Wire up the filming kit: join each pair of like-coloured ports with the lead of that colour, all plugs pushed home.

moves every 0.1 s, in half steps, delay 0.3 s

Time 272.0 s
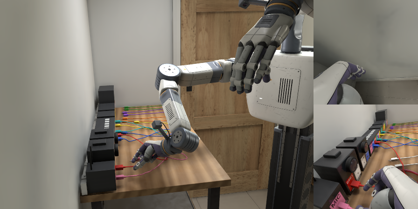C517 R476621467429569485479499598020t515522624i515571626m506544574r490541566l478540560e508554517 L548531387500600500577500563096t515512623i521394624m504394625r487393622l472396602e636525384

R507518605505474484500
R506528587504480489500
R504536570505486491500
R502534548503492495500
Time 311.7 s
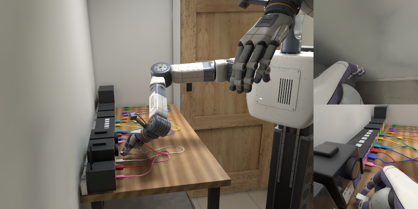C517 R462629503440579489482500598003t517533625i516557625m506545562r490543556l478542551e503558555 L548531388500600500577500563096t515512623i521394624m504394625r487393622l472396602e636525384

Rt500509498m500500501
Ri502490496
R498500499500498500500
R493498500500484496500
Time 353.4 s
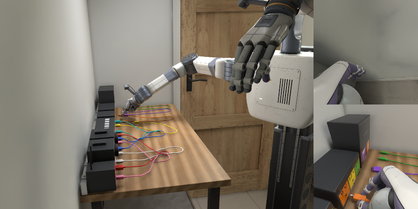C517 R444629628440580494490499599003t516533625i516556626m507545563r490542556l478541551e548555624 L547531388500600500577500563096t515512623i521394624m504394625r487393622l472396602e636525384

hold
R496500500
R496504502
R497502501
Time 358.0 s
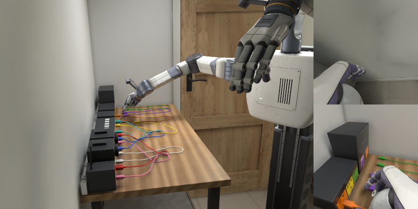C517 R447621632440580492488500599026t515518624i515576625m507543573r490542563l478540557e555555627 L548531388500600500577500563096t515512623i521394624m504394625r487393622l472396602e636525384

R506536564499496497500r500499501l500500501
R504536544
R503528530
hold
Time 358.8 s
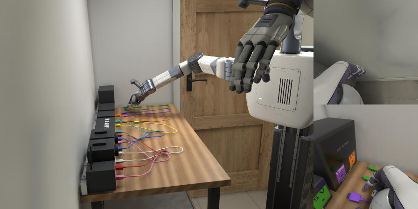C517 R451629658444582489482500598026t515518624i515575625m507543574r490540566l478539559e557555628 L547531388500600500577500563096t515512623i521394624m504394625r487393622l472396602e636525384

R484520504500492500500t500505500i500496500
R469536509500486500500
R470538507i500495500
R485528502502496501500t500504500i500496500
R497516501t500504500i500496500
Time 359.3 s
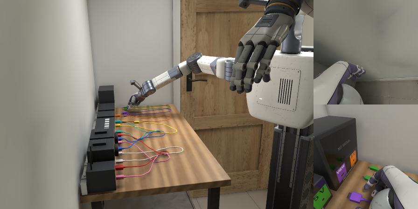C517 R449631659444582487478500598023t515520624i515573625m507543574r490540566l478539559e555555627 L548531388500600500577500563096t515512623i521394624m504394625r487393622l472396602e636525384

R502506501500500500500i500495500
R502504501t499504500
Rt499504500i500495500
Rt498505500i500495500
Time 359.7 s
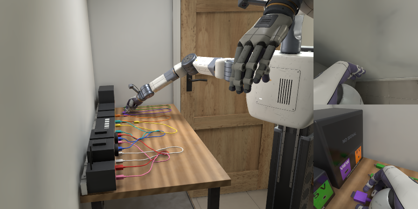C517 R446636659444582486475500597015t516525624i515567625m507543574r490540566l478539559e548556624 L548531387500600500577500563096t515512623i521394624m504394625r487393622l472396602e636525384

Rt498505500i500495500
Rt499505500i501494500
R500506500t499502499i500498499
Rt500512496i502488496m500500499r500500499l501500499
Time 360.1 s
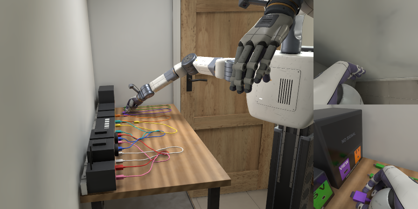C517 R446636659444582486475500597010t516529625i515564626m507543574r490540566l478539559e548556624 L548531387500600500577500563096t515512623i521394624m504394625r487393622l472396602e636525384

Rt501523492i504478491m500500497r500500497l501500497
Rt502530488i505472488
R500498500m500500497r500500497
R501486503m500500497r500500497l500500498
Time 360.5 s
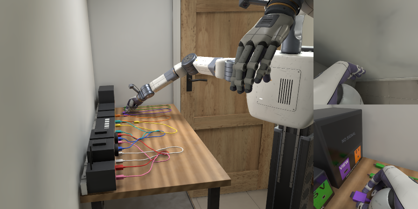C517 R446636659444582486475500597007t517530624i516562625m507543574r490540565l479539559e548556624 L548531387500600500577500563096t515512623i521394624m504394625r487393622l472396602e636525384

R502470504500502500500t501525490i504476489m500500497l500500498
R506454506500506500500t501517495i503483494m500500497r500500497l500501498e531496514
R502454515500510500500t500512497i502487496m500500497r500500497l500501498
R494466534500512500500m500500497l500501498
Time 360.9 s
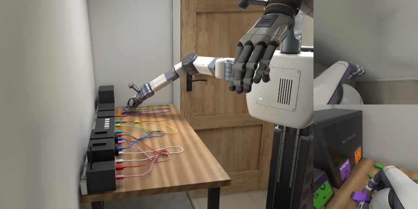C517 R446634660445582486475500597006t516532624i515561625m507544570r490540561l479540555e549556624 L547531388500600500577500563096t515512623i521394624m504394625r487393622l472396602e636525384

R479488539500512500500t501513496m500500497r500501497l500501498
R466508529500508500500m500500497l500501498
R463516515
R469514505502502501500m500501498r499501499
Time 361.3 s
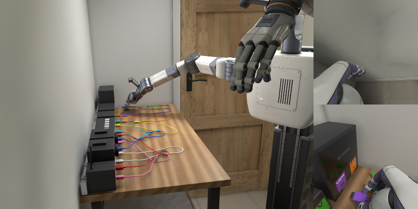C517 R446626664444582490482500598007t516531625i516561625m507544566r490540558l479541553e552555625 L548531387500600500577500563096t515512623i521394624m504394625r487393622l472396602e636525384

R482506503t502513496
R493502500r499502499
R499500502
hold
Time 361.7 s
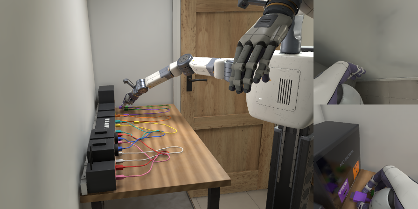C517 R439629667443582491485500599007t516531624i516562626m507544563r490541556l478542551e542556620 L547531388500600500577500563096t515512623i521394624m504394625r487393622l472396602e636525384

hold
R491502499497502501500
R485502498495504501500
R483500497495504501500
R488500497
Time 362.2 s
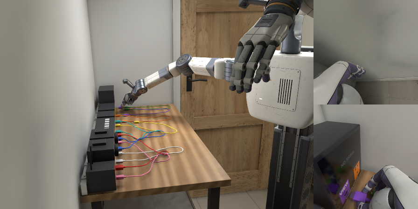C517 R439629667443582492485500599007t516531624i516562626m507545563r490543556l478542551e540556619 L548531388500600500577500563096t515512623i521394624m504394625r487393622l472396602e636525384

R494498499
R497498498e493494496
R497500501
R497504501
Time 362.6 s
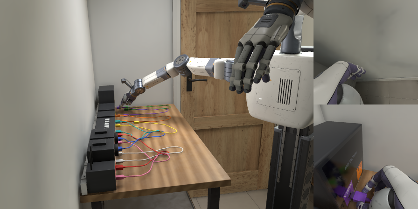C517 R436629667442581490487503599007t516531624i516562626m507545563r490543556l478542551e536557616 L547531388500600500577500563096t515512623i521394624m504394625r487393622l472396602e636525384

R496502500
R495500497
R493500496t503516495i502484494
R493502496t504519494i503481493
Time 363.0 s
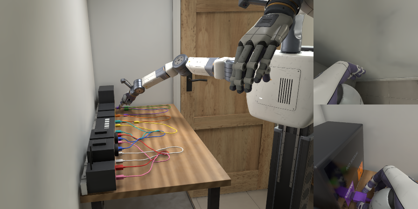C517 R435629667442581491487502599007t516531624i516562625m507545563r490543556l478542551e535556615 L548531388500600500577500563096t515512623i521394624m504394625r487393622l472396602e636525384

R493502496t504522492i503479491
Rt504525491i504476490
Rt505527489i505474488
Rt505528489i504473488
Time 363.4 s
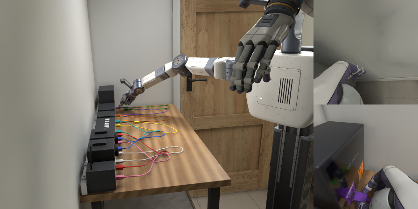C517 R435629667442581491487502599007t516531624i516561625m507545563r490543556l478542551e534556614 L548531388500600500577500563096t515512623i521394624m504394625r487393622l472396602e636525384

Ri500472487
Rt506528489
R495500492
R494502491
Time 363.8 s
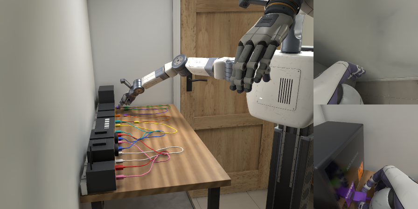C517 R435629667443581491488502599006t515532624i518561625m507545563r490543556l478542551e534556614 L548531388500600500577500563096t515512623i521394624m504394625r487393622l472396602e636525384

R491504492
R489504491
R487504490
R486504489
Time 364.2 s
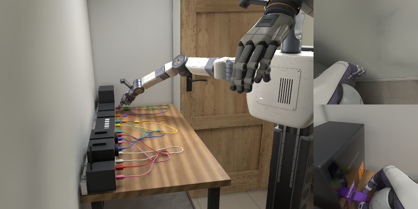C517 R435629666443581491488502599006t516531624i516561625m507545563r490543556l478542551e534556614 L548531388500600500577500563096t515512623i521394624m504394625r487393622l472396602e636525384

R484504488
R482504487
R480504486t508528488i505473488
R480504486
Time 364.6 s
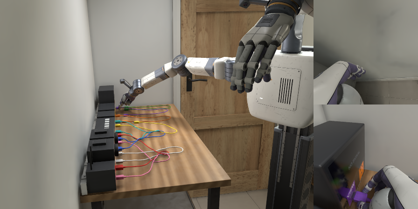C517 R435630666443581491488502599006t515531624i516561625m507545563r490543556l478542551e533556614 L548531388500600500577500563096t515512623i521394624m504394625r487393622l472396602e636525384

R479506485
hold
R482506484
R483506485t504527489
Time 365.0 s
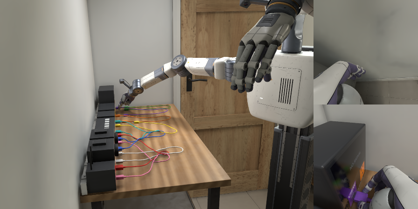C517 R434629666443582491488502599006t515532624i515561625m507545563r490543556l478542551e532557613 L548531388500600500577500563096t515512623i521394624m504394625r487393622l472396602e636525384

R486504489
R487504490
hold
R488504488
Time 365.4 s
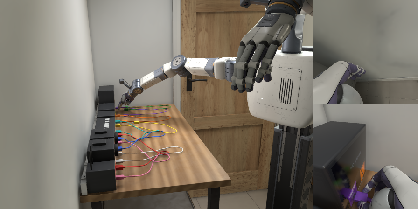C517 R434629666443582492488502599006t514532624i515562625m507545563r490543556l478542551e531557612 L548531388500600500577500563096t515512623i521394624m504394625r487393622l472396602e636525384

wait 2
Rt504515495i503484494
Rt500501500i500498500
R490504489t500498500i500502500
Rt501496500i500503500
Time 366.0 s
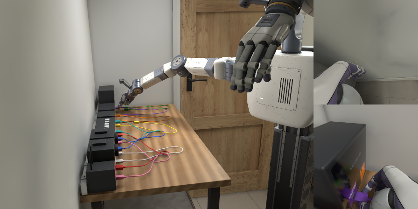C517 R434629667443581491488502599006t513533623i515562625m507545563r490543556l478542551e532557612 L548531388500600500577500563096t515512623i521394624m504394625r487393622l472396602e636525384

Rt500495500i500503499
Rt500496500
hold
hold
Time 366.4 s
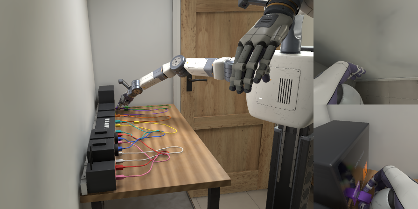C517 R432630665442581491487502599011t513530623i515567626m507545563r490543556l478542551e531557612 L547531387500600500577500564096t515512623i521394624m504394625r487393622l472396602e636525384

hold
hold
R502500501t501499500m500499502r500499502l500499501
R503500499m500499506r500499504l501498503
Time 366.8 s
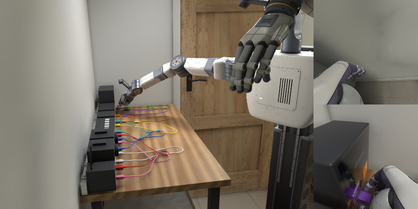C517 R432630665442581490487502599014t512527623i515568625m507545563r490543556l478542551e531557612 L548531388500600500577500564096t515512623i521394624m504394625r487393622l472396602e636525384

R510502503500500504500t502499501m500498507l501498506
R518504509501500514500m499499507r500499506l500500504
R527506514500498523500m499500502l500500503
R527506509499498525500t501500500m500500502r500499504l500500502
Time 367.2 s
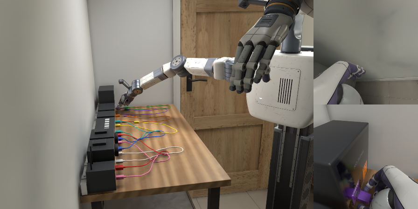C517 R433630665442581491487502599014t513526623i515568625m507543566r490542559l478540553e532557612 L548531388500600500577500563096t515512623i521394624m504394625r487393622l472396602e636525384

R525504508499498525500m500500502r500499503
R519506504498498522500r500500502l501500502
R511506502499498513500m500500502
Rm500501502r500500501
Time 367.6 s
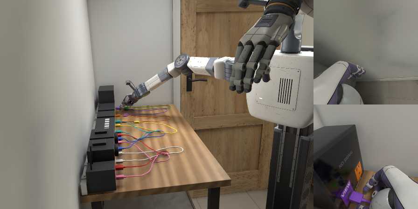C517 R437631667431572490486500599015t515526624i515568625m506543571r490541564l478540557e538555617 L548531388500600500577500563096t515512623i521394624m504394625r487393622l472396602e636525384

Rl500499501
hold
Rt500498500i500502500
R507496500501500494500t500493500i500507500
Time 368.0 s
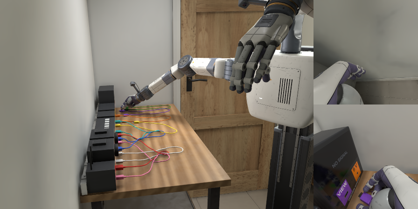C517 R439631668425566489485500599015t515526624i515568625m507543573r490540566l479540559e543558620 L548531388500600500577500563096t515512623i521394624m504394625r487393622l472396602e636525384

R516494500502500485500
R525490501503500476500
R528488500504500470500
R529488499503500472500
R527492498502500480500
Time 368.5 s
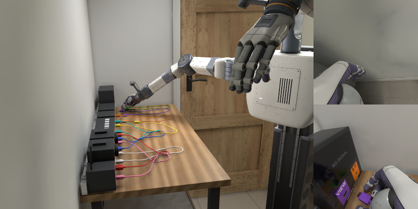C517 R441631668429569490485500599023t515521624i515574625m506543574r490540566l478539560e543555621 L547531388500600500577500563096t515512623i521394624m504394625r487393622l472396602e636525384

R522494499
R512498500
hold
hold
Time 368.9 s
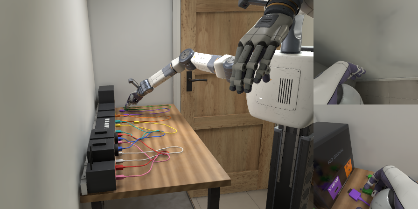C517 R447629668442581492486500599025t515519624i515575625m506543574r490540566l478539560e545549622 L548531387500600500577500563096t515512623i521394624m504394625r487393622l472396602e636525384

hold
R487500502500506500500t500505500i500496500
R474500505501512498500
R462500505499520497500i500496500
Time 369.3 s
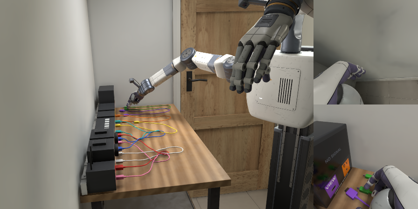C517 R448629668443582492486500599025t515519624i515575625m506543574r490540566l478539560e546548623 L548531388500600500577500563096t515512623i521394624m504394625r487393622l472396602e636525384

R459502506498526499500t500503500i500496500
R465514504500530500500t501513497i501487497m500500499r500500499l501501499
R474524501500528500500t500501500i500498500m500500501r501500500l501500500
R487528499501522498500t501516496i502484496m500500499r500500498l500500499
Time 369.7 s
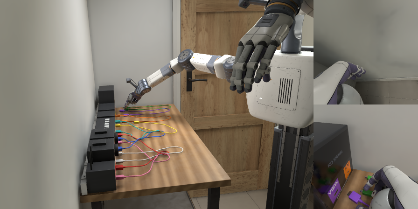C517 R444628669443582496493500600019t515523624i515572625m506543574r490540566l478539560e541550620 L548531388500600500577500563096t515512623i521394624m504394625r487393622l472396602e636525384

R496524500503514499500t499494502i499505502m500500501r500500501l500500501
R499518502502508501500
R500514500t500490502r500500501
R498516499498500499500i499508501
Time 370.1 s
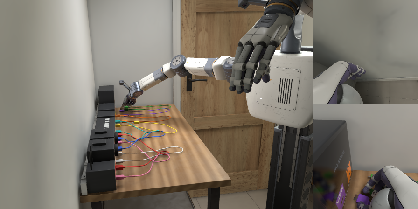C517 R439632669444582506512501599008t515531623i516564624m507543574r490540566l479539559e531557612 L547531388500600500577500563096t515512623i521394624m504394625r487393622l472396602e636525384

Ri499504500
hold
Ri500501500
Ri500499500
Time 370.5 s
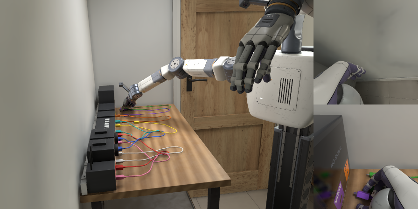C517 R439635670444582509515500599016t515525624i515569626m507543574r490540566l479539560e529559609 L548531388500600500577500563096t515512623i521394624m504394625r487393622l472396602e636525384

Ri500498500
Rt500502500i500497500
R500502500t499505500i500494500
R500504500
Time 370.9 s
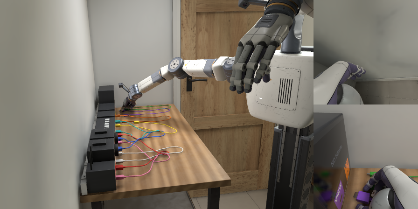C517 R439635670444582508515500599017t515525624i515570626m507543574r490540566l479539560e529559609 L548531387500600500577500563096t515512623i521394624m504394625r487393622l472396602e636525384

R500506500t500504500i501494500
Rt500504500i501494500
Rt500504500i501494500
Rt499502499i500497499
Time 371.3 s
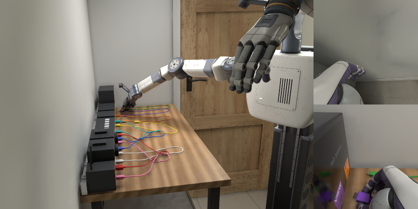C517 R438636670444582508515500599011t515528624i515565626m507543574r490540566l479539560e528559609 L548531387500600500577500563096t515512623i521394624m504394625r487393622l472396602e636525384

Rt501514496i502487495m500500498r500500498l500500498
Rt502525491i504477490m500500497r500500497
Rt502530488i505473488m500500497r500500497l501500497
Ri504474488m500500497r500500497l501501497
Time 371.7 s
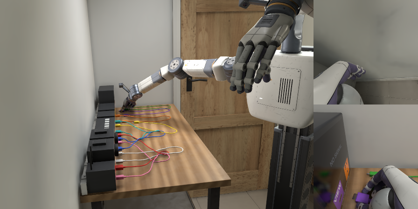C517 R439636670444582508515500599009t516529625i516562626m507543574r490540566l479539560e528559609 L548531387500600500577500563096t515512623i521394624m504394625r487393622l472396602e636525384

Ri504473488m500500497r500500497
R502502501m500500497r500500497l501500498
R513496501m500500497r500500497l500500498
R526488504500496500500
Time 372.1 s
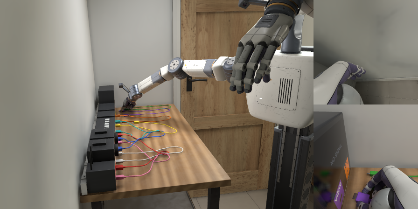C517 R438636670444582508515500599006t516531624i516560625m507543571r490540563l479540556e528559609 L548531387500600500577500563096t515512623i521394624m504394625r487393622l472396602e636525384

R526472507500484500500t502525490i505476489m500500497r500501497l500500498
R520462505500472500500t501517495i503483494m500500497l500501498
R499466495500468500500t501512497i502487496m500500497r500501498l500501498
R477482484500472500500m500501497r499501498l500501498
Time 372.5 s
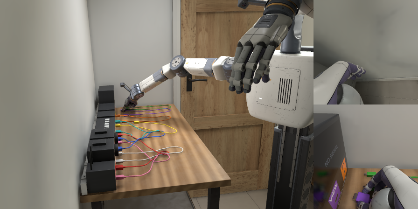C517 R442635670444582507513500599006t515531624i515561625m507543567r490540559l479540554e531557612 L547531388500600500577500563096t515512623i521394624m504394625r487393622l472396602e636525384

R464496483500484500500
R468504488t501514496r500501499l500501499
R481504496
hold
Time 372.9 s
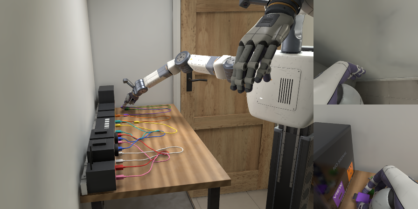C517 R440629668443582496493500600008t515530624i515561625m507544563r490541557l478541552e538552617 L548531388500600500577500563096t515512623i521394624m504394625r487393622l472396602e636525384

Rr499502500
hold
hold
R492502498497500501500
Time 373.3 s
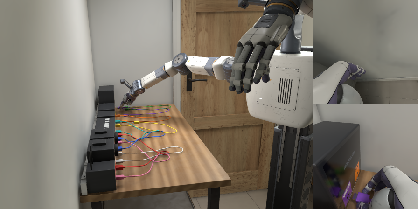C517 R437629667443582496493500600008t515530624i515561625m507545563r490542556l478542551e535554615 L547531388500600500577500563096t515512623i521394624m504394625r487393622l472396602e636525384

R483502497495502501500
R483500497495502501500
R488498497
R494498499
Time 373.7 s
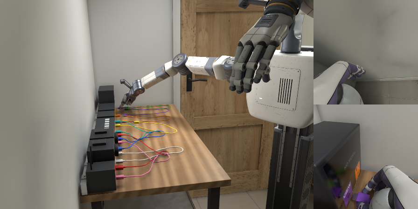C517 R436630667443582495493501600008t515530624i515561625m507545563r489543556l478542551e534554615 L548531388500600500577500563096t515512623i521394624m504394625r487393622l472396602e636525384

R497498498
R497500501
R497504501
R496502500
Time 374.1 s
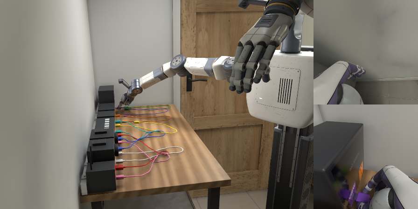C517 R434629666443582494494503600008t515530624i515561625m507545563r489543556l478542551e532556613 L547531388500600500577500563096t515512623i521394624m504394625r487393622l472396602e636525384

R495500497
R493500496t503515495i503486495
R493502496t503518494i503483494
R493504496t504521493i504480492
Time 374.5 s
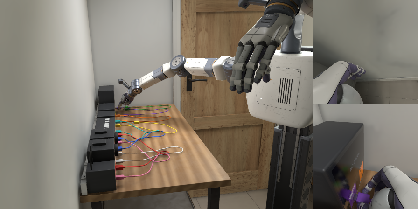C517 R434629667443582494494503600008t514530624i515561625m507545563r489543556l478542551e531557612 L548531388500600500577500563096t515512623i521394624m504394625r487393622l472396602e636525384

R493504496t504523492i503477491
Rt505525491i504474489
Rt506528489i506472488
hold
